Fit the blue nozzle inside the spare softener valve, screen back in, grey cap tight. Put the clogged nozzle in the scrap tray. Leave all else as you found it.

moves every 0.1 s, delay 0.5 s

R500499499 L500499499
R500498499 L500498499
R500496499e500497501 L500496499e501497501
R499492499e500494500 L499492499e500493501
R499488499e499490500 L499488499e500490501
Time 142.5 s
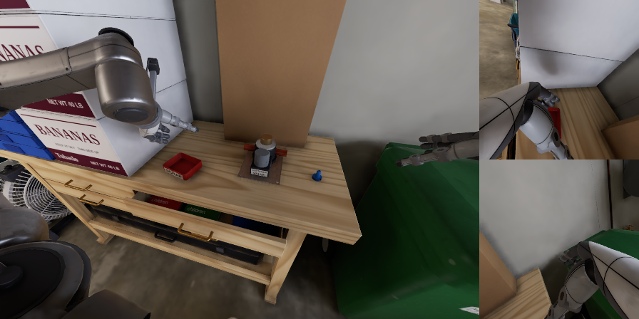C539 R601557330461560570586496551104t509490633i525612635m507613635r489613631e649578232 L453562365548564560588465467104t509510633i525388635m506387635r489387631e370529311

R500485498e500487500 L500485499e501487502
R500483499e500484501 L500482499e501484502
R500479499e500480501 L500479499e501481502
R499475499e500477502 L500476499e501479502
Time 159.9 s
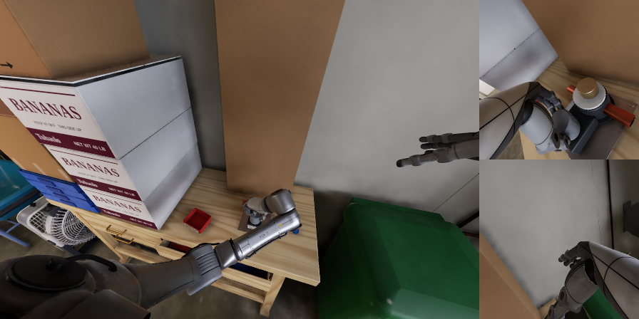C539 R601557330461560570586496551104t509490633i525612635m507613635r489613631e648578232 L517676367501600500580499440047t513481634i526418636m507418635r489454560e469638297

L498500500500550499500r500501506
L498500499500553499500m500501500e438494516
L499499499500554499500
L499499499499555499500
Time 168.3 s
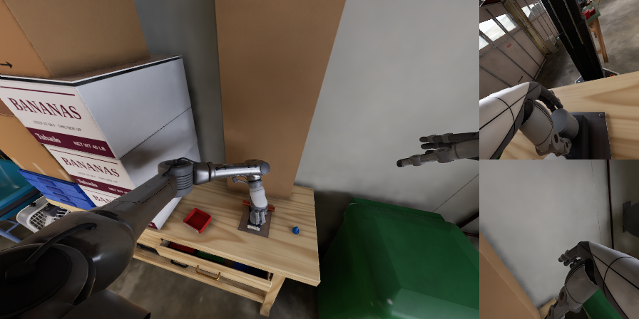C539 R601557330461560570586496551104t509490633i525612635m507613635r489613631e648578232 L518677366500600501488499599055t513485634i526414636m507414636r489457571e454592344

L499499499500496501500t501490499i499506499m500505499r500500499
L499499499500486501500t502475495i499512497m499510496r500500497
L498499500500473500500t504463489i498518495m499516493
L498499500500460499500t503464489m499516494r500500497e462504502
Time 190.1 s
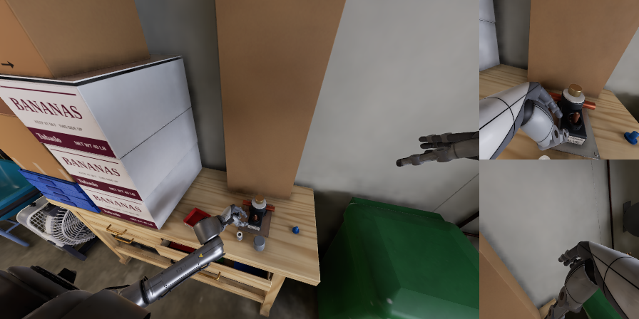C539 R601557330461560569586496551104t509490633i525612635m507613635r489613631e649578232 L508677365571570506509499400004t516465632i518436633m507453579r489456570e413645275

L499499500t501496500i500505500
L499499499t500501500i500505500
Li501505500
Li501505500
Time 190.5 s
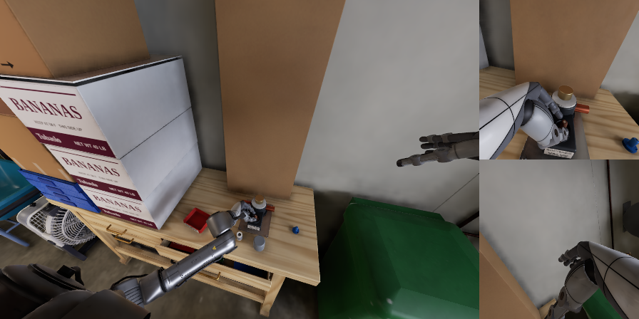C539 R601557330461560570586496551104t509490633i525612635m507613635r489613631e649578232 L516679367570571506509500400010t515468634i517432635m507453580r489456571e420646277

Lt501487497i502512496m500500499r500500499
Lt503474491i504524489m500500497r500500497
Lt504466485i506532482m500500496
Lt504467485r500500497
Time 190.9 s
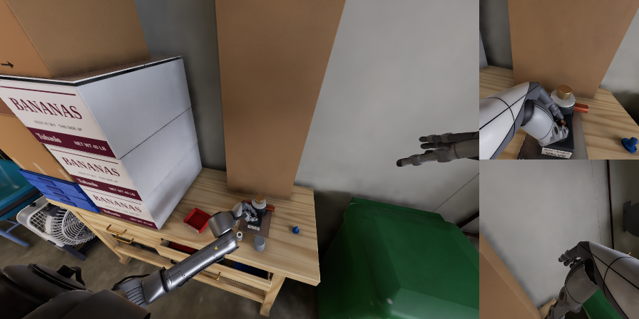C539 R601557330461560570586496551104t509490633i525612635m507613635r489613631e649578232 L517679367570571506509500400005t516466634i517437636m507453580r489456571e420646277

L499498499t504467485i506533482m500500497r500500497
L499494499t504467485m500500497r500500497
L499489499t503467485m500500497r500500497
L499481499t504467485i507533482m500500497r500499497e494495509
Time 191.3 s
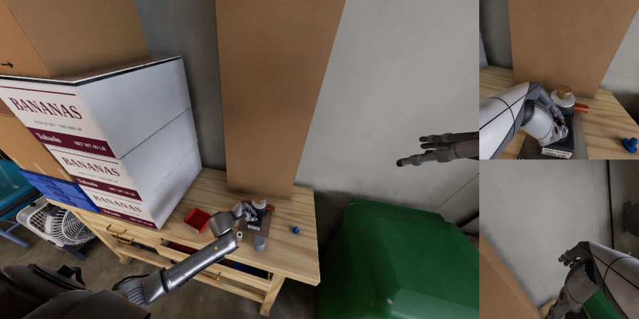C539 R601557330461560570586496551104t509490633i525612635m507613635r489613631e649578232 L517679367570571506509500400001t516464634i519440636m507453578r489456569e420646277

L496476499500499500500t504467485m500500497r500499497
L486480500500496500500t504467485m500500497r500499497
L473492500500493500500t504467485m500500497
L459500502500488500500t504467485m500499498r500499498
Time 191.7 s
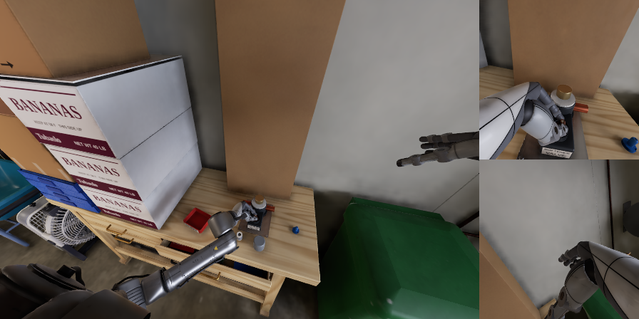C539 R601557330461560570586496551104t509490633i525612635m507613635r489613631e649578232 L517679367570571506509500400001t516463634i517440635m507453574r489456566e419646277

L447505502500484500500t504467485m500499498e491504467
L440507502500481500500t504467485m500499499r500499499e491504464
L437507502500481500500t504467485
L437507503500480500500t504467485r500499500
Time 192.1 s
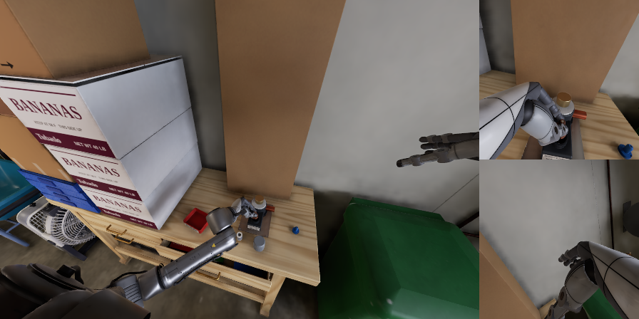C539 R601557330461560570586496551104t509490633i525612635m507613635r489613631e649578232 L513671368570571509513500401001t516463634i517440635m507453570r489455562e416645276

L437507503500480500500t504467485e502502469
L438508502500480500500t504467485e503501474
L439507502500480501500t504467485e504501478
L444507502500482501500t504467485e507502483
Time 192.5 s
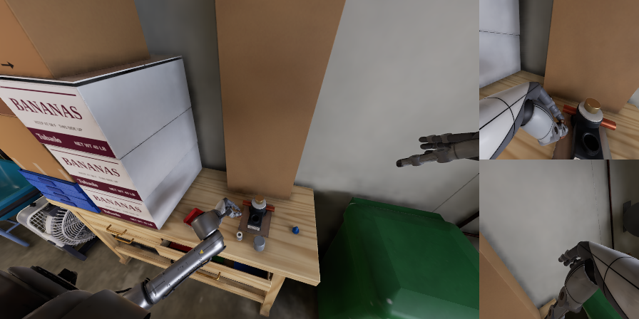C539 R601557330461560570586496551104t509490633i525612635m507613635r489613631e649578232 L490673370566571525536500407001t516463634i517440635m507452568r489454560e411646262

L452506503501485501500t503467485e507502488
L468508501501490500500t503467485
L483509500500494500500t503467485
L493506500t503467485
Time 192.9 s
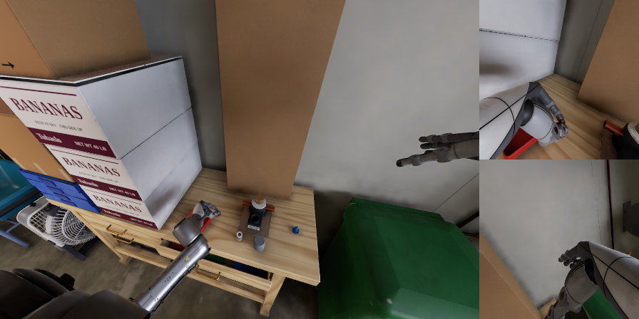C539 R601557330461560570586496551104t509490633i525612635m507613635r489613631e649578233 L464676372557571542560499420001t516463634i517440635m507451568r489453560e411647250

Lt503467485
Lt503467485
Lt503467485
L499501499t503467485
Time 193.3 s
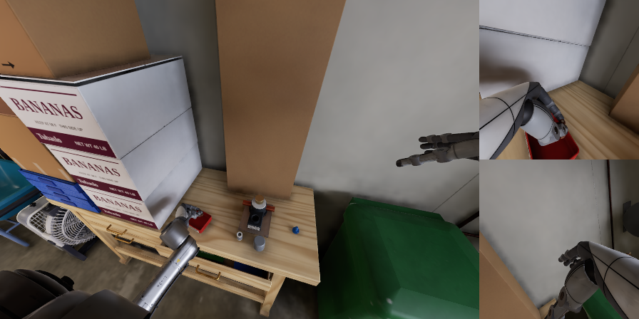C539 R601557330461560570586496551104t509490633i525612635m507613635r489613631e649578233 L447678373548570552574500432001t516463634i517440635m507451568r489453560e414647246

L499505499t503467485
L499509499t503467485
L499515499t503467485
L499520499500500499500t503467485
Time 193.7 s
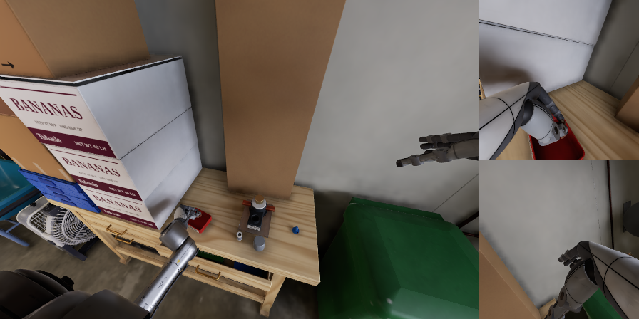C539 R601557330461560570586496551104t509490633i525612635m507613635r489613631e649578233 L446680374547571553575500434001t516463634i517440635m507451568r489453560e414648246

L499517499t503467485
L499510499t502474490i505525488
L499504500500499500500t500491497i501509497
Lt500501500i500499500e502501502
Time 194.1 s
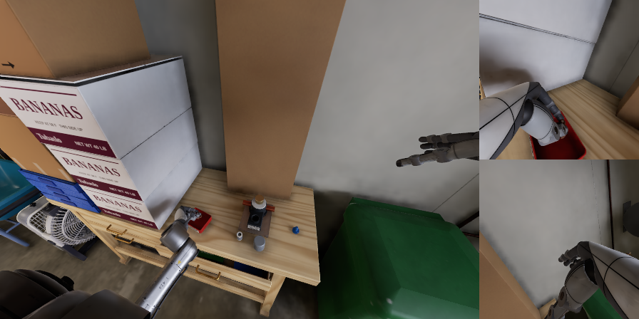C539 R601557330461560570586496551104t509490633i525612635m507613635r489613631e649578233 L446684373547571553575500434001t516463634i517440635m507451568r489453560e416648246

L499500499500499500500
hold
Lt500500499i500499500
Lt500502500i500498500
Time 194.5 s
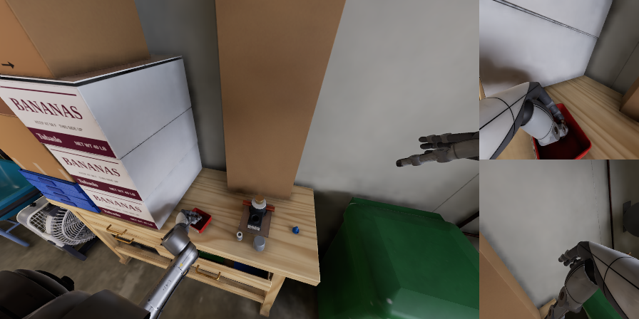C539 R601557330461560570586496551104t509490633i525612635m507613635r489613631e649578233 L445689374548570553575499434002t516464634i517440635m507451568r489453560e419649245

Lt499506500i499492500m500501503r500501503
Lt499509500i499488499m500503505r500503506
Lt499506500i499491500m500501508r500503507
Lt500501500m500500505r500502507
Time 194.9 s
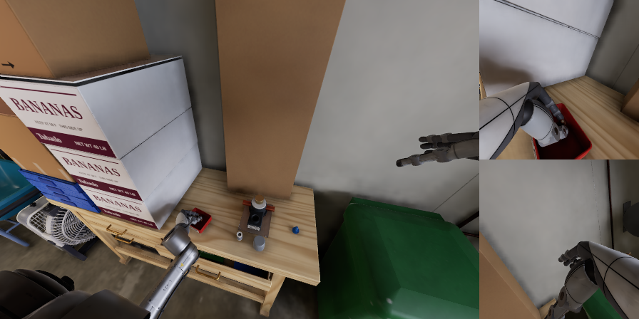C539 R601557330461560570586496551104t509490633i525612635m507613635r489613631e649578233 L445689374547570553576499434005t516466634i517438636m507451568r489453560e419649245

L499498499t501497500i500501500m499499507r500500505
L499492499t500495500i500504499r500500503
L500485499t501486497i502514496m500500501r500500499
L502476499t500501500i500500501m500500501r500500501e491497503
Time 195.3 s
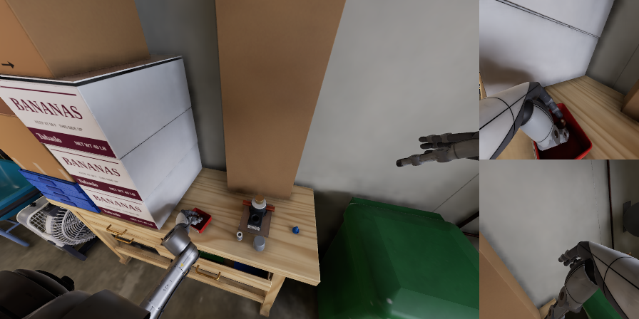C539 R601557330461560570586496551104t509490633i525612635m507613635r489613631e649578233 L445689373547570553576499434017t515473634i516427635m507454573r489456566e419649245

L507472498t500492498i501507499m500500499r500500499e492498504
L521478495501501499500t499506502i499495502m500500501r500500501e505502502
L536487492e517505500
L548492489501501499500e515504503
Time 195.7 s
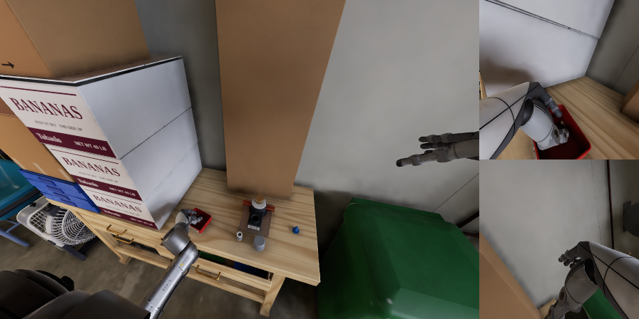C539 R601557330461560570586496551104t509490633i525612635m507613635r489613631e649578233 L445686373547570553576499435008t516467633i517431634m507453579r489457570e418649245

L555493487502502499500e508502509
L557495487t500501500e510503511
L557496487501502499500e511503515
L558497487501502498500e509502520
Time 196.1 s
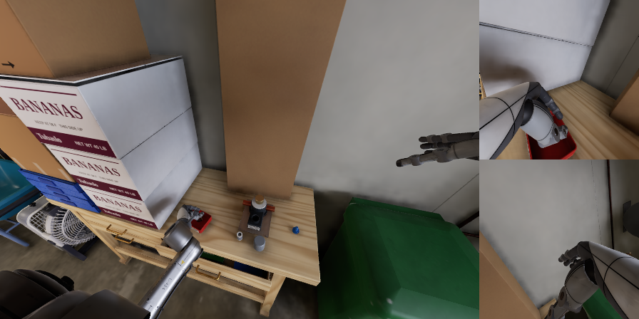C539 R601557330461560570586496551104t509490633i525612635m507613635r489613631e649578233 L452677372548570553575499434008t516466634i517432635m507453579r489457571e417648245

L557498486501503498500e507502525
L557499486501503498500e509502529
L557500487501502498500e513501533
L557502487501502499500e522500528
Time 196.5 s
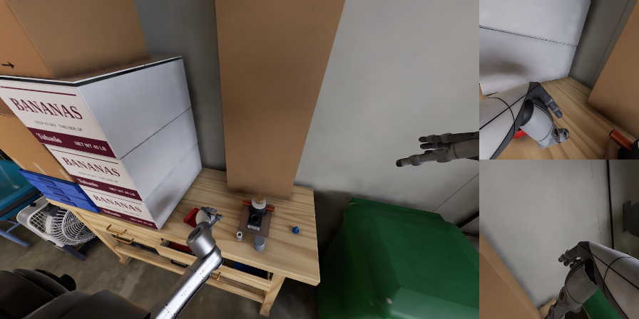C539 R601557330461560570586496551104t509490633i525612635m507613635r489613631e649578233 L479675366549568554574500433013t515470634i517429636m507453580r489457571e424650249

L556505487501502499500e533502517
L556508486501503498500e539502508
L556510486e542501505
L555512486501502499500e543498506
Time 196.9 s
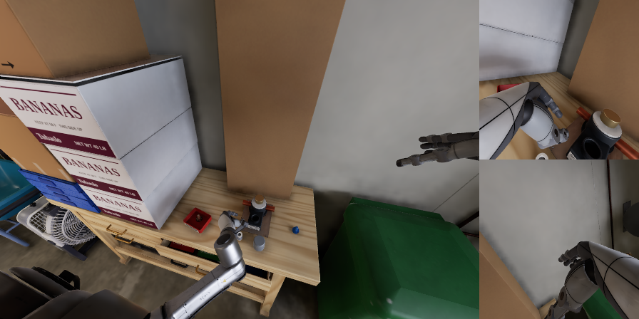C539 R601557330461560570586496551104t509490633i525612635m507613635r489613631e649578233 L504674360552566554572500431013t515470634i517429636m507453580r489457571e429651261

L554514487501502499500e542496506
L550516488501502498500e537494514
L544516489501502498500e529492525
L531512492500502499500e519492527
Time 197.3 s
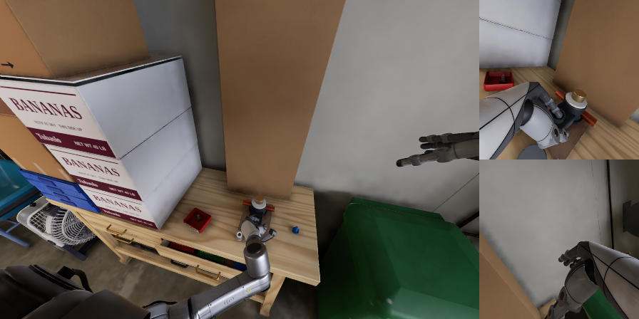C539 R601557330461560570586496551104t509490633i525612635m507613635r489613631e649578233 L529678355555564554570500429013t515470634i517429636m507453580r489457571e445652265

L518506496e512493521
L507502498e506496511
hold
hold
